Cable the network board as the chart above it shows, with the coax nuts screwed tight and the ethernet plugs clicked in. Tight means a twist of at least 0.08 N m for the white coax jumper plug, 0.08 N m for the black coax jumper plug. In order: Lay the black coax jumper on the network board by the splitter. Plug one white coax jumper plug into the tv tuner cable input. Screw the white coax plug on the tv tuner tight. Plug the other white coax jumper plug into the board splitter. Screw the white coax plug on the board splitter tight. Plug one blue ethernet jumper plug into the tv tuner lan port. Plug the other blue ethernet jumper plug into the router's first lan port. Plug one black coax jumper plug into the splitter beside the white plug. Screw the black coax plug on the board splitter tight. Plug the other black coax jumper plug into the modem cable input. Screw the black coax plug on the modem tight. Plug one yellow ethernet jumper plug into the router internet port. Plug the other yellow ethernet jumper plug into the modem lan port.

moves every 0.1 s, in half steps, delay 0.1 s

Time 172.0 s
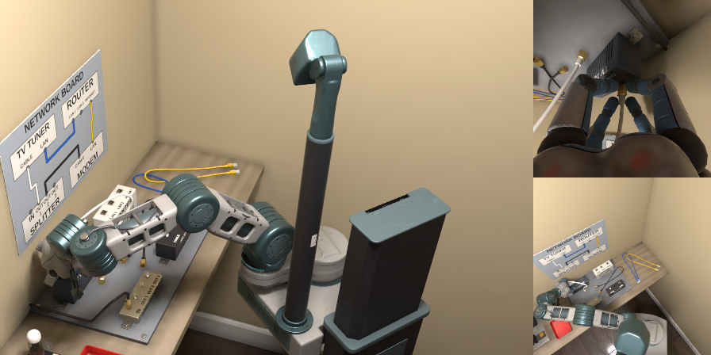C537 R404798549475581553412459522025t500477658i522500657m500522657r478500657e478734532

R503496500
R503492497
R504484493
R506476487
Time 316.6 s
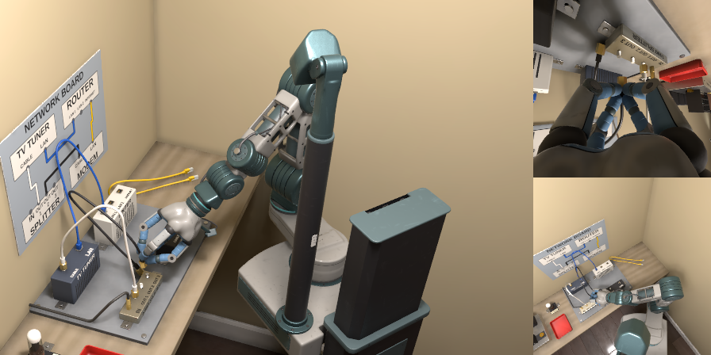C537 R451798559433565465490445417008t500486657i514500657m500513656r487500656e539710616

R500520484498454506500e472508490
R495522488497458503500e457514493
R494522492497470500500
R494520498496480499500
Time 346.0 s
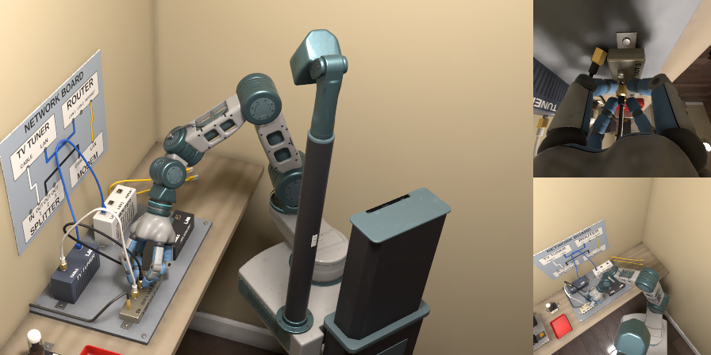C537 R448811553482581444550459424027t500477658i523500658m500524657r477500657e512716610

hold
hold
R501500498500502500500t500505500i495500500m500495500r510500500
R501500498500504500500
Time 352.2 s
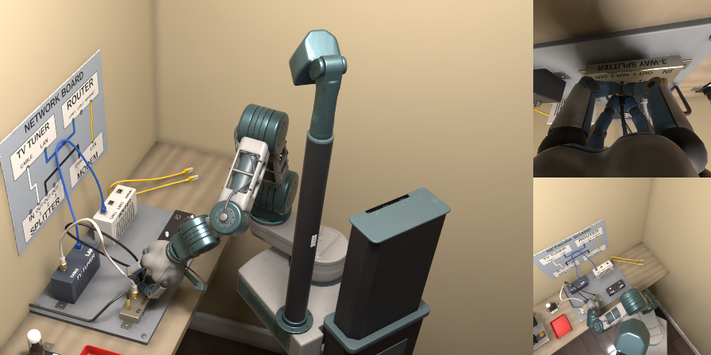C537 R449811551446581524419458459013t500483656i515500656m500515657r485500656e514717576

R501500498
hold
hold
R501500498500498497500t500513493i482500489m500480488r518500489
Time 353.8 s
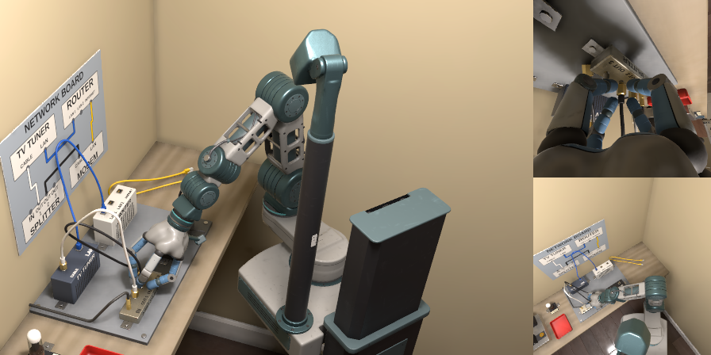C537 R449811552454582464499459409029t500477657i523500658m500525657r477500658e525711607

R491506508498412499500m500498500
R495506506497444500500m500497499
hold
R502502501500496500500
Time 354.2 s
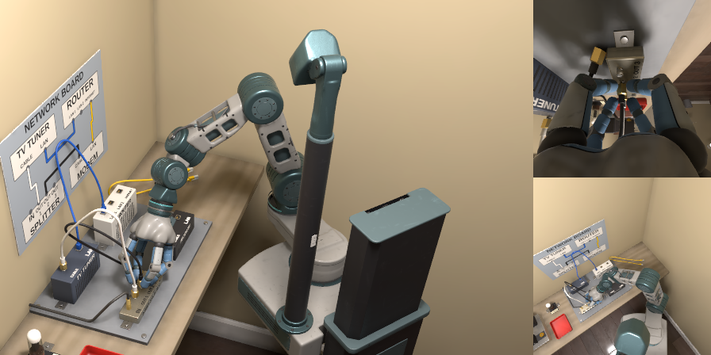C537 R448811552481581445549459423028t500477657i523500657m500525658r477500658e512715609

hold
hold
hold
hold
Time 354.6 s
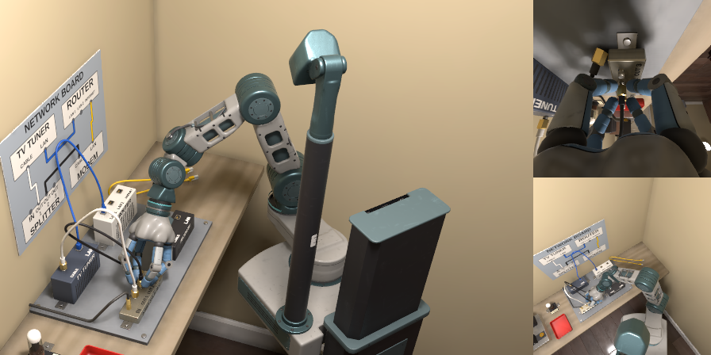C537 R448811553482581444550459424027t500477657i523500657m500523657r477500658e511716610

R500500500500502500500t500509500i491500500m500490500r506500499
R500500500500504500500
R500500500500508500500t500505500i496500500m500495500r506500500
R501500498500512500500t500499500i501500500r505500501
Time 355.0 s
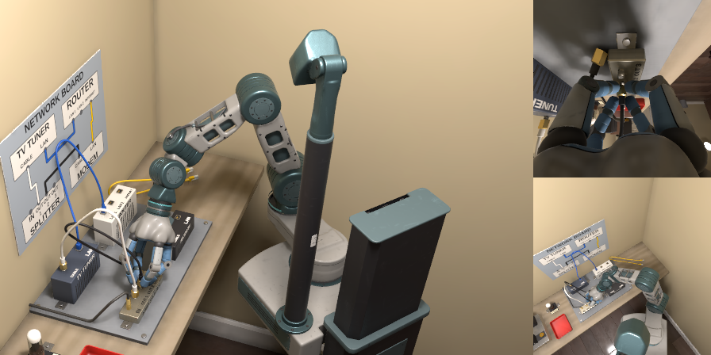C537 R448811553481581444549459423016t500482658i518500658m500517658r480500657e512716610

R501500498500520500500r504500500
R503500497500534500500t500508497i489500496m500490496r507500496
R507502495501558498500t500513494i482500491m500483491r514500491
R508502494501578498500t500515493i478500489m500480489r518500489
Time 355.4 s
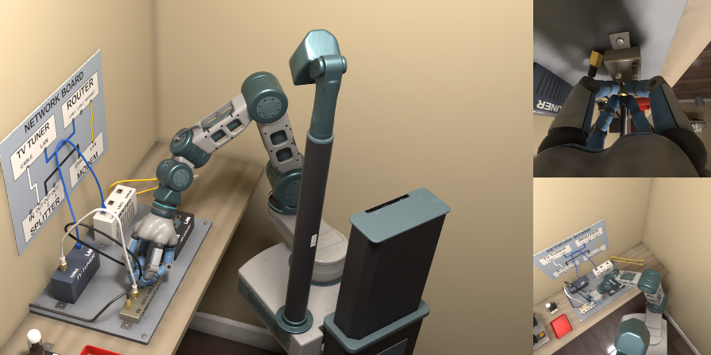C537 R448811553473581448536459417015t500482658i519500658m500516657r484500658e516714609

R506502492501588498500t500515492i477500487m500479488r520500488
R506502492500590500500t500516491i475500485m500477486r522500486
R505502491500590500500i476500486r522500487e495506449
R503500490500590500500e478512430
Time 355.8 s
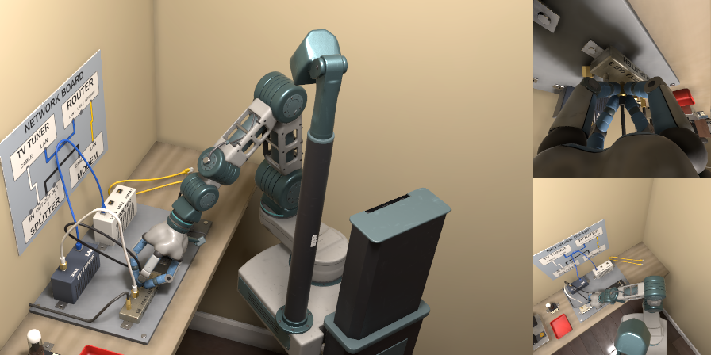C537 R449812552449581473481459411011t500484657i517500657m500515657r485500657e524711604

R503500490500590503500r521500487
R499500489502590501500
R498500490500590500500
R498500490498586499500
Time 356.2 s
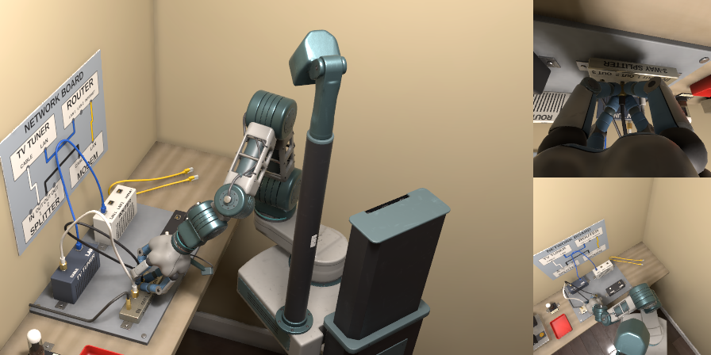C537 R449811552442581511431459441011t500485657i517500657m500514657r485500656e518714587

R498500493500556500500
hold
R501500498
hold
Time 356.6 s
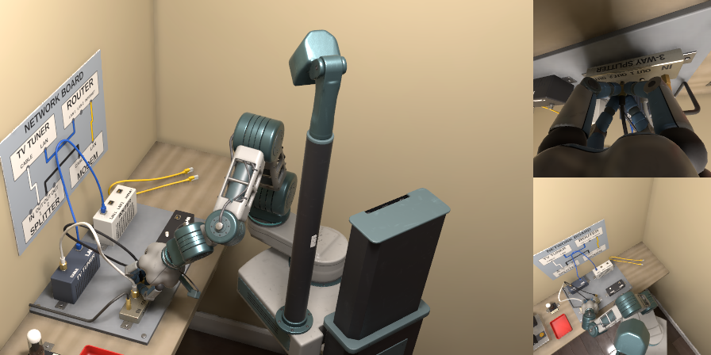C537 R449811551451581533413458473011t500485657i517500657m500514657r485500656e513718573

Rt500514493i478500488m500479488r518500489
R501500498498498499500t500511494i481500490m500483490r515500491
R501500498498496499500t500503497i491500495m500493495r505500496
R500498500501488498500t500495500i503500499m500505499r495500500
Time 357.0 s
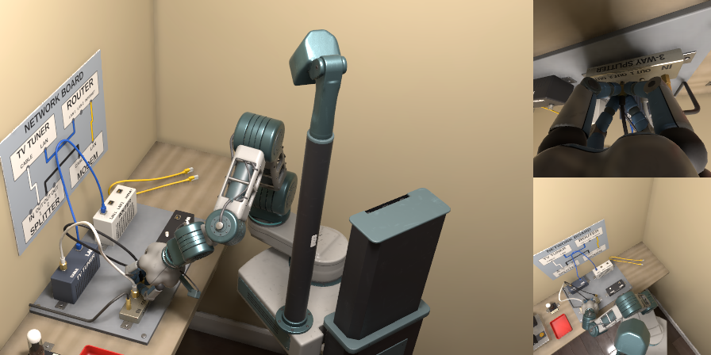C537 R449811551451581532414458472011t500485657i517500657m500515657r485500656e513718574

R502498501501478498500t500492501i506500500m500508500r492500501
R502496504501456498500t500492501i506500500m500509501r492500501
R501494506500430497500t500496501m500509502r495500502
R501494508498414499500m500508502r498500501
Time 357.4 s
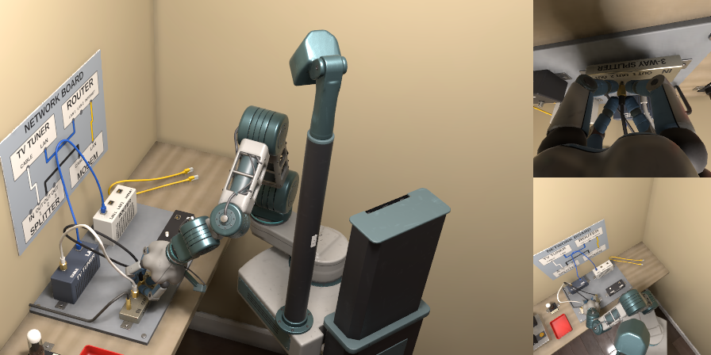C537 R449811551447581526418458461020t500479657i520500657m500518656r480500656e516716580

R501496508498408499500
R501500506501406498500r501500500
R503500503501406498500i499500500
R504500501498406499500i499500500
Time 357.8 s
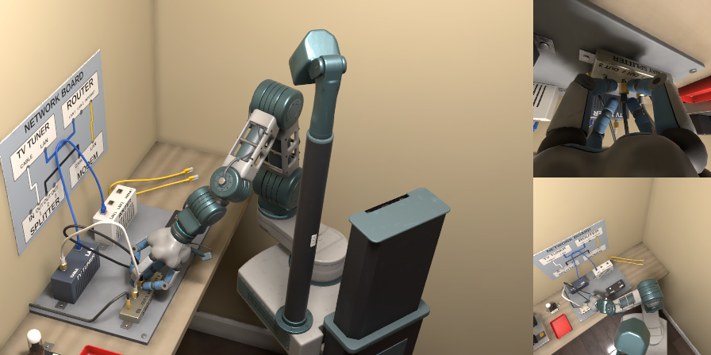C537 R448811553443581490455459420030t500476658i524500657m500525658r476500658e523712600

R503500503498404499500m500503501
R492500506500406500500m500502501
R491506508500406500500m500498500
R494508508499430502500
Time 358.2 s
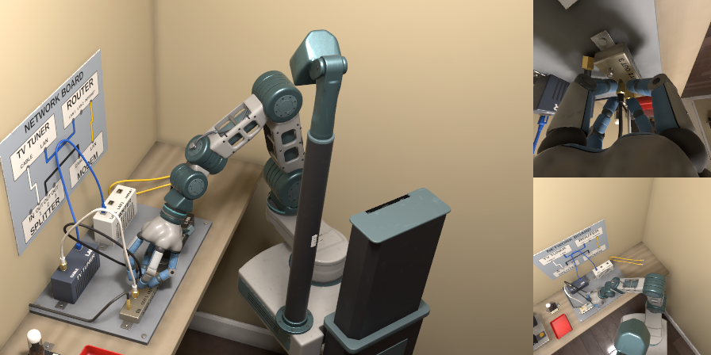C537 R449811552462582456516459410030t500477657i523500657m500526658r477500658e521713608

R495506506498466499500
hold
Rm500499500
R500500500500502500500
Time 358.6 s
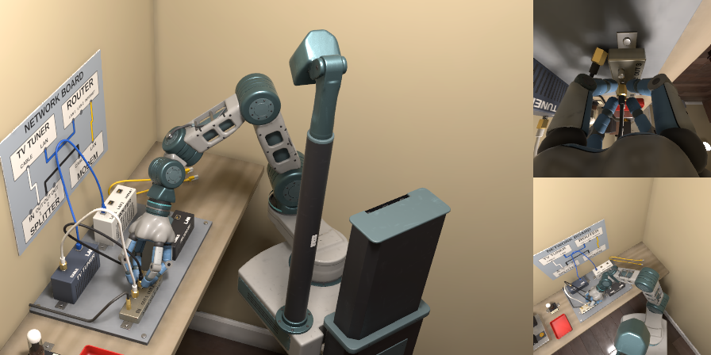C537 R448811553482581444550459424028t500477657i523500657m500524658r477500658e511716610

hold
Rt500505500i494500500m500495500r505500500
R500502500500502500500i491500500
R500502500500504500500t500505500i496500500m500495500r505500500
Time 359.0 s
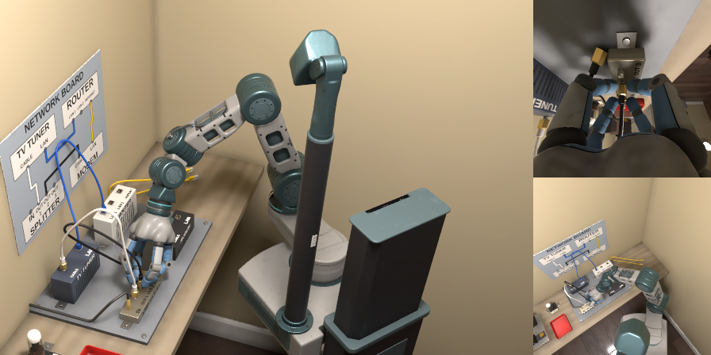C537 R448811553482581444550459424026t500478658i522500657m500522658r478500658e512716610

R500500500500506500500t500505500i495500500m500495500r506500500
R500500500500512500500t500500499i501500500m500495500
R503500500500522500500t500506496i490500495m500491495r509500495
R504500498500538500500t500511494i481500490m500485491r515500491
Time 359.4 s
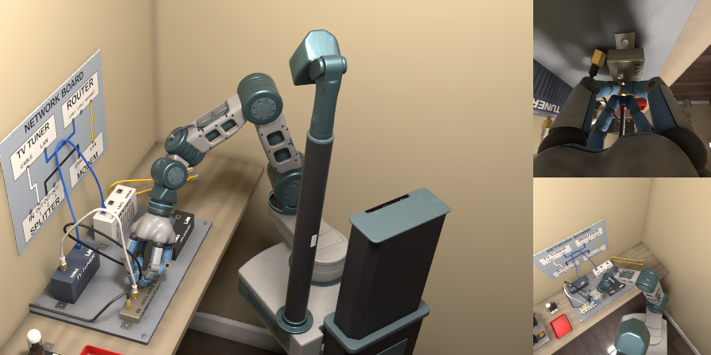C537 R448811553479581445546459421016t500482658i518500658m500517658r484500658e513715609

R507502495501560498500i481500490m500485491
R508500494501580498500t500510495i481500490m500485491r515500491
R508500494500588500500t500511494i480500488m500483490r518500489
R506500492500588500500t500513494i478500487m500481489r520500488
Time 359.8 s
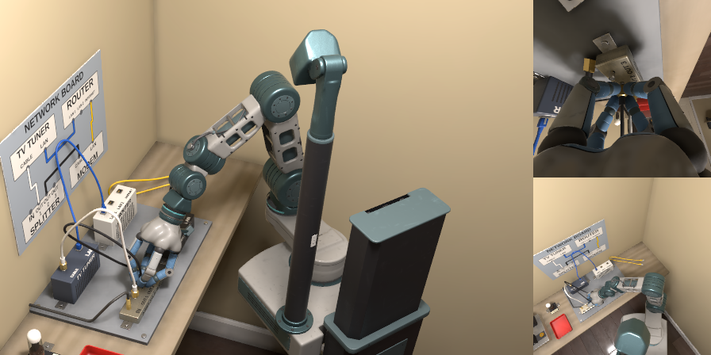C537 R449812552459582459509459409013t500484656i516500657m500515657r485500657e522712607

R505500491500588500500t500513493i477500486m500480488r521500487
R503500490500590500500
R503498490500590500500
R501498490502590501500e466522397
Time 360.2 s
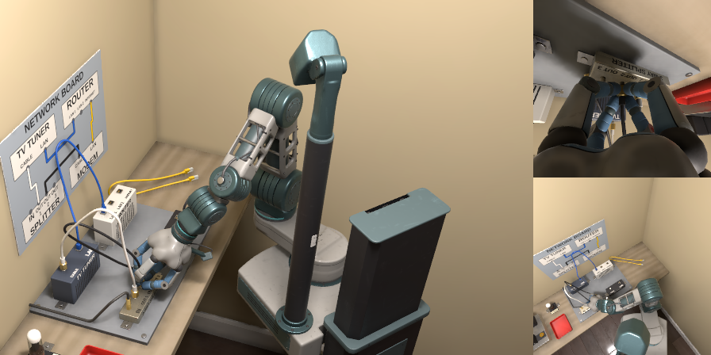C537 R449812552442581492452459422012t500484656i516500657m500515656r485500656e521712597

R499498492502592501500
R499500492500584500500
R499500494498552499500t500511494i480500489m500483490r517500490
Rt500510495i483500490m500486491r515500491
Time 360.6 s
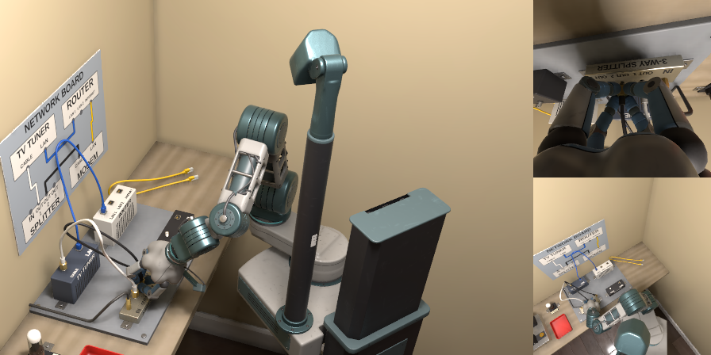C537 R449812551447581525418458460011t500484656i516500657m500514656r486500656e513717575

Rt500512494i480500489m500483490r517500490
Rt500510495i482500490m500485491r515500491
Rt500509496i484500491m500486492r514500492
R501498498501498498500t500507497i487500493m500489494r511500494
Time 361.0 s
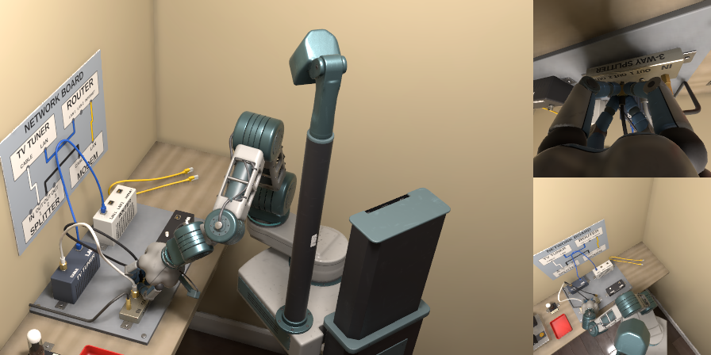C537 R449812551451581532413458473012t500484656i516500657m500515656r485500656e512718573

R501498498501496498500t500501499i496500497m500498498r502500498
R503498500501486498500t500495501i505500500m500506501r494500501
R503496500500476500500t500494501i507500500m500508501r492500501
R502494504500454500500t500494501i507500501m500509501r492500501
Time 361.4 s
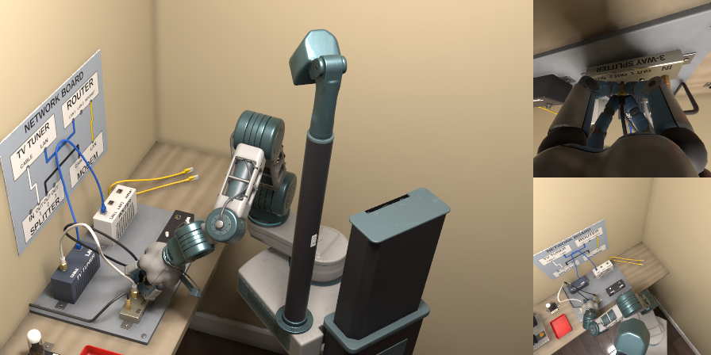C537 R449811551449581530415458469015t500482657i517500657m500516656r483500657e513717575

R499494507500428497500t500497500m500508501r496500500
R501496508500412497500t500499500i501500500m500507501
R502498507500408497500m500506501
R502500507501408498500m500504501
